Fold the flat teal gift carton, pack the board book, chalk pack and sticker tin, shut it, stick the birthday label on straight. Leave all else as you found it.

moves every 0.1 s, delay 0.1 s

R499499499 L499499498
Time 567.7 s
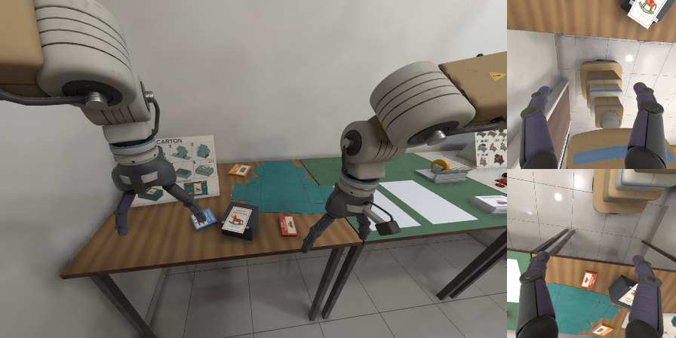C530 R544583311500600500403500476126t500426646i500574647e594498291 L452567309500600500597500524126t500575646i500426647e425492259 E487530

R499497499 L499497498
R499491498e501502507 L499492498e502494501
R499485498e502501511 L500486498e502487501
R500480499e501496511 L500480499e502482501
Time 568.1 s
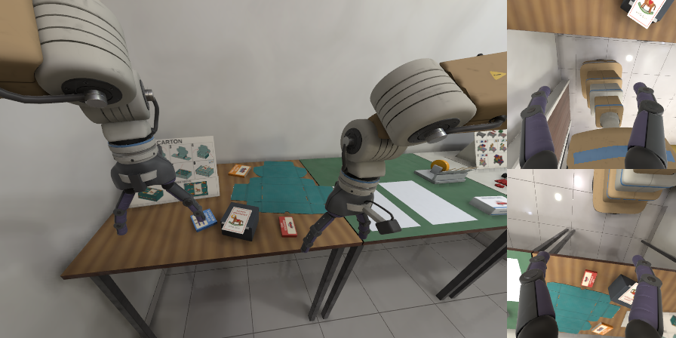C530 R544582311500600500403500476126t500426646i500574647e594500292 L452566309500600500597500524126t500575646i500426647e425493259 E487530

R500475499e500492509 L499475499e504479499
R499471498e499489507 L499472498e505477498
R499474498e498487506 L499474498e504479499
R499479498e498486505 L499479498e502481501
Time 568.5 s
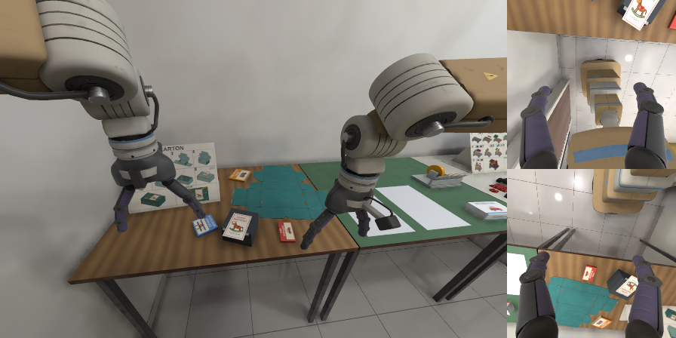C530 R544581312500600500403500476126t500426646i500574647e595506297 L452565310500600500597500524126t500575646i500426647e426493259 E487530

R499477499e498482503 L499478499e503480500
R499477499e498480501 L499477499e503480500
R499477498e498479500 L499477498e502480500
R499478498e498480501 L499479498e502481501
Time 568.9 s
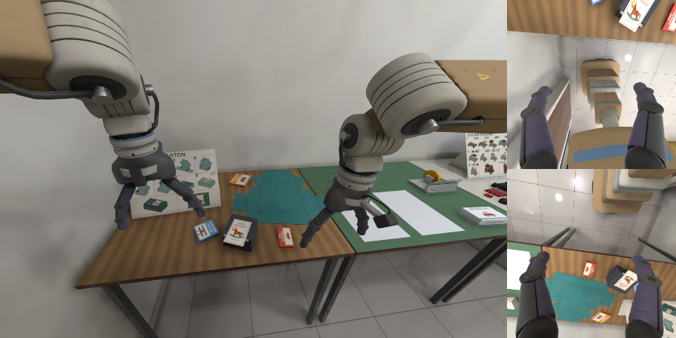C530 R544581313500600500403500476126t500426646i500574647e595508298 L452565311500600500597500524126t500575646i500426647e426493259 E487530

R499479498e498480501 L499479498e502481501
R499479499e499480501 L499478498e502480501
R499477499e499479500 L499477498e502479501
R499477498e499479500 L499478499e502480501
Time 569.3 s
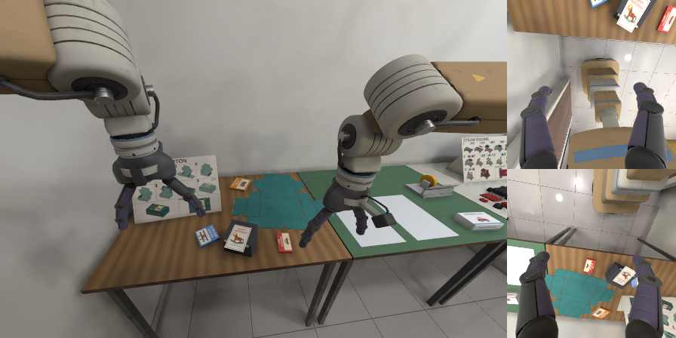C530 R544581314500600500403500476126t500426646i500574647e594508299 L452565311500600500597500524126t500575646i500426647e426493259 E487530

R499479498e499480501 L499480498e502481501
R499483499e499482502 L499483498e500482502
R499487499e499486503 L500488498e499485503
L500495498
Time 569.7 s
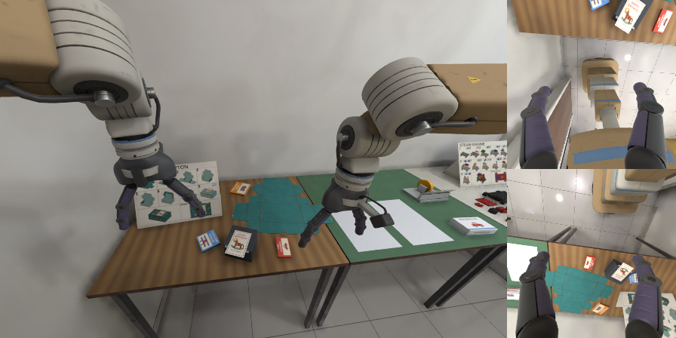C529 R544582314500600500403500476126t500426646i500574647e594508299 L452566312500600500597500524126t500575646i500426647e426493260 E487530

hold
hold
hold
hold
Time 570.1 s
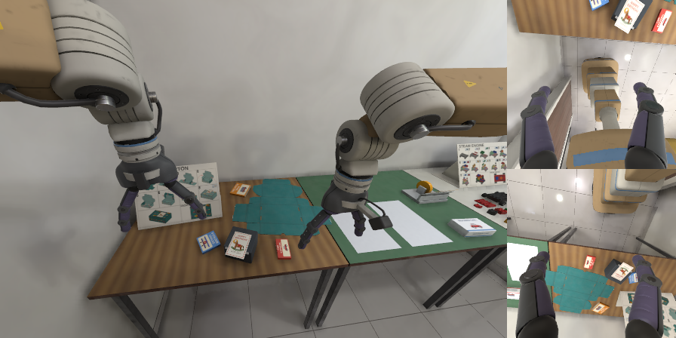C530 R544583314500600500403500476126t500426646i500574647e594508299 L452567312500600500597500524126t500575646i500426647e426492260 E487530

hold
L500500498
L502503497499498498500
L506507494498496497500
L510510491496495496500
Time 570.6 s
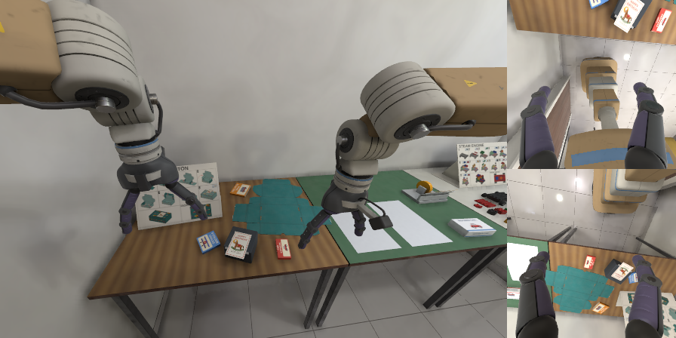C530 R544583314500600500403500476126t500426646i500574647e594508299 L453568311501600499597499526126t500575646i500426647e425493261 E487530

L514513488495493494500
L518516485493490492500
L521517483492488491500
L525518479490486490500
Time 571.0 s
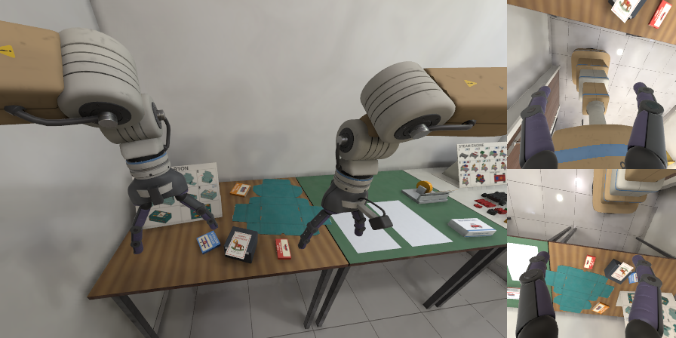C530 R544583314500600500403500476126t500426646i500574647e594508299 L460575307511599491592493538126t500575646i500426647e421497264 E487530

L526516477489485489500
L528512475487482488500
L529508474485480488500
L530503473483478487500
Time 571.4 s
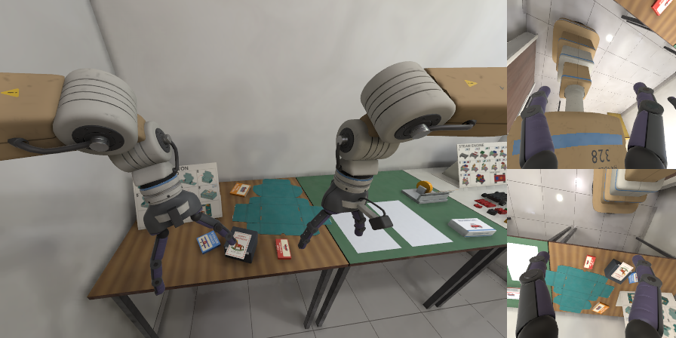C530 R544583314500600500403500476126t500426646i500574647e594508299 L473581297530593479578488561126t500575646i500426647e413508270 E487530

L529497473480476487500
L525491474478474487500
L521486477476473487500
L517481480473471487500
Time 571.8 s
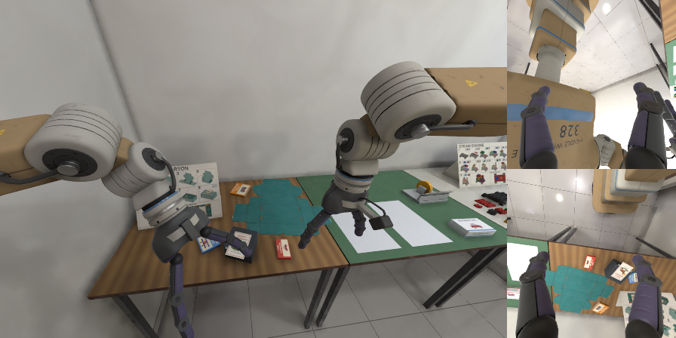C530 R544583314500600500403500476126t500426646i500574647e594508299 L486579286556578470549498587126t500575646i500426647e402523274 E487530

L511477486471470488500e471548494
L508478494469467487500e473556490
L511486510466464486500e481560488
L513495526462461485500e490562487
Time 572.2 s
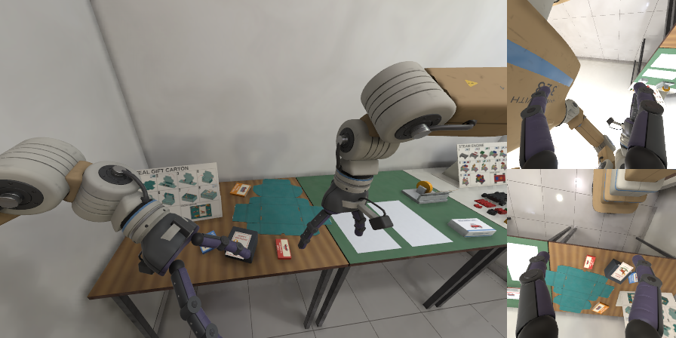C529 R544583314500600500403500476126t500426646i500574647e594508299 L492570283582552475507533594126t500575646i500426647e390544271 E487530

L510501536460460484500e495562483
L502505541457460483500e497562477
L491510543455461482500e498557472
R500498498 L481516545452460480500e500555467
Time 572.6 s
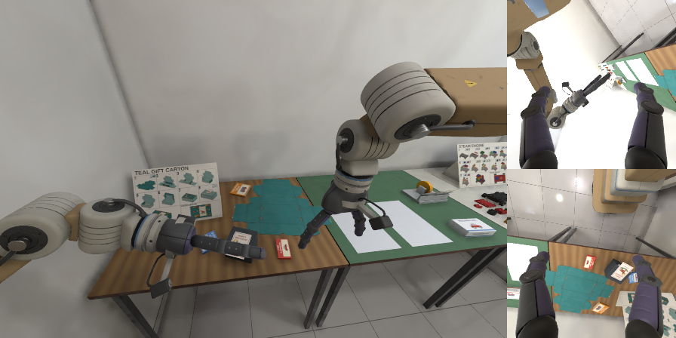C530 R544583314500600500403500476126t500426646i500574647e594508299 L495571299597524505477583551126t500575646i500426647e387569264 E487530

L472523543452461479500e501550462
L463532540452462478500e502545459
L457539533454463477500e503539457
L452545526456463477500e504534456
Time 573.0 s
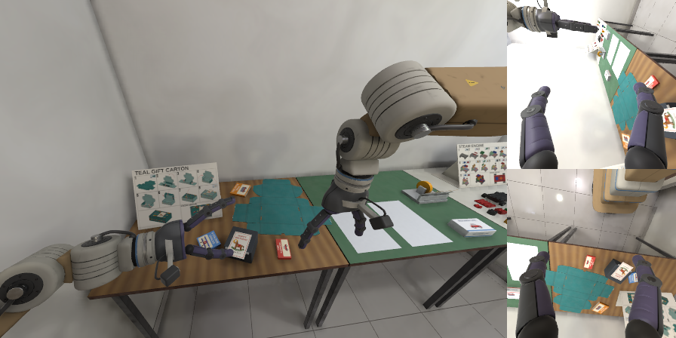C529 R544583314500600500403500476126t500426646i500574647e595508299 L481582319588513546499597474126t500575646i500426647e387590249 E487530

L449549518458464477500e505528456
L446553510461465477500e505523456
L447553502465466479500e505518458
L449552494469467481500e506514461
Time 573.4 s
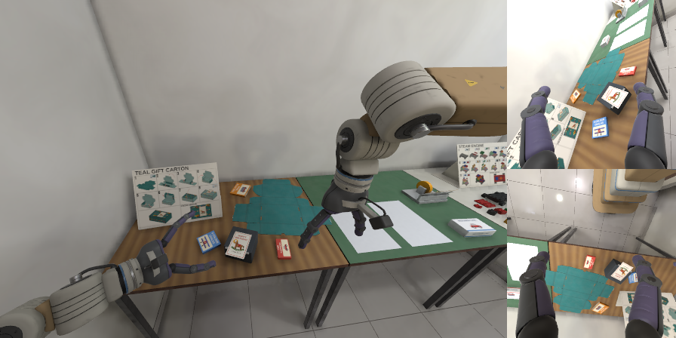C529 R544583314500600500403500476126t500426646i500574647e595508300 L458604327562525575552558438126t500575646i500426647e388602230 E487530

L451549488472469482500e505510464
L454546483475471484500e505507467
L460541481479474487500
L465536480482477489500
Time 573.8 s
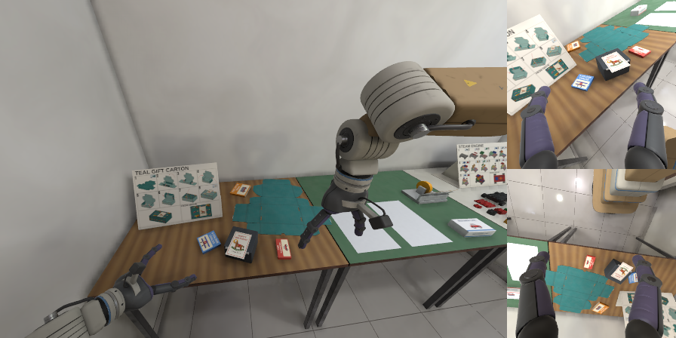C529 R544583314500600500403500476126t500426646i500574647e595508300 L437625321536544583587517454126t500575646i500426647e390606214 E487530

L471529480486480491500
L477523482489483493500
L483516486492487495500
L501499499500500500500
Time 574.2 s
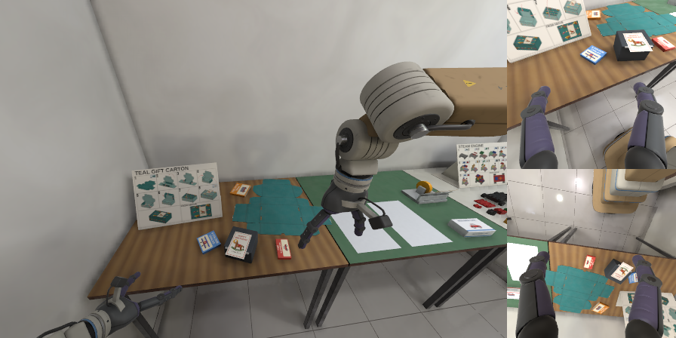C530 R544583314500600500403500476126t500426646i500574647e595508299 L426635315522554581597500474126t500575646i500426647e391607204 E487530

hold
L500499498
hold
hold
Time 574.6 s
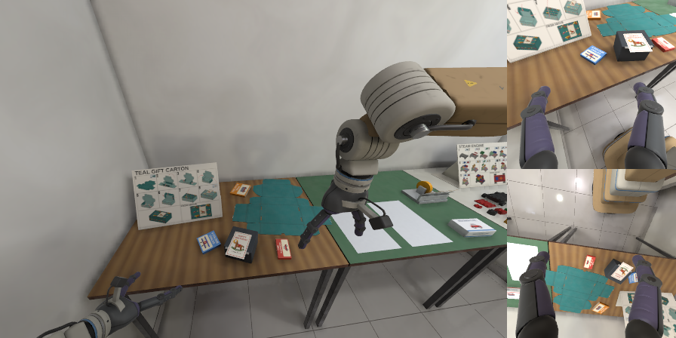C530 R544583314500600500403500476126t500426646i500574647e595508299 L426635315522554581597499474126t500575646i500426647e391607204 E487530

hold
B502500498
B507500494
B513499489
B518498485
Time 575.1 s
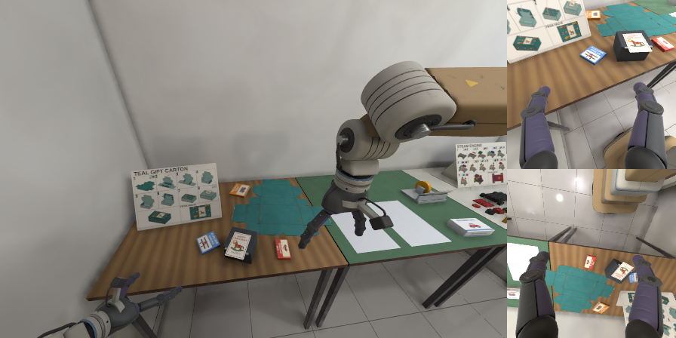C529 R544583315500600500403500476126t500426646i500574647e594508301 L426635315522554581597499474126t500575646i500426647e391607205 E487530

B524498480
B530497475
B534497472
B538497469
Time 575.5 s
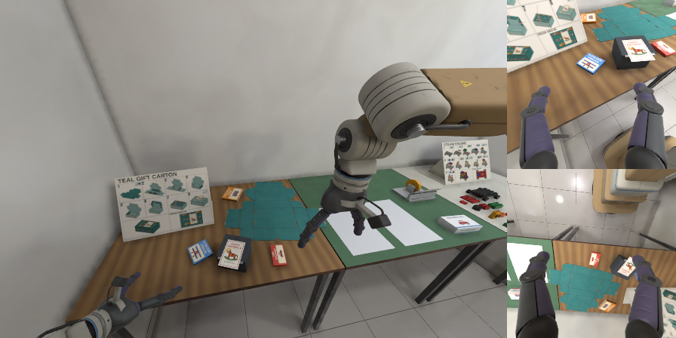C529 R544583315500600500403500476126t500426646i500574647e594508301 L426636316522554581597499474126t500575646i500426647e391607205 E487530

B542496465
B544495463
B547495461
B548495460
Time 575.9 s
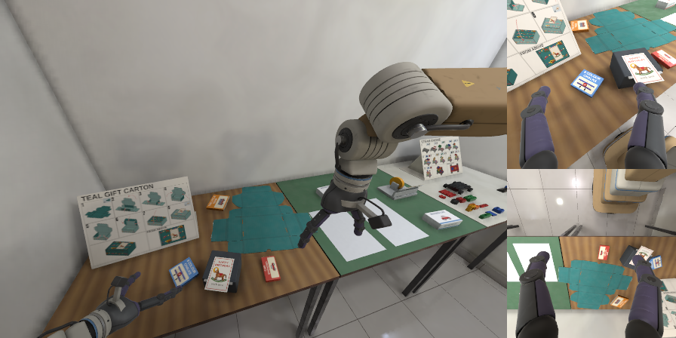C529 R544583315500600500403500476126t500426646i500574647e595508300 L426636315522554581597499474126t500575646i500426647e391607205 E487530

B548495460
B548496460
B547496461
B546495462
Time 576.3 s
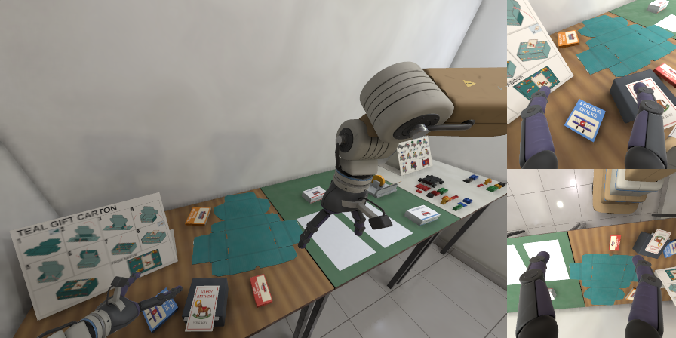C529 R544583314500600500403500476126t500426646i500574647e595508300 L426635315522554581597499474126t500575646i500426647e391607204 E487530

B544496464
B540496467
B537496469
B533497473
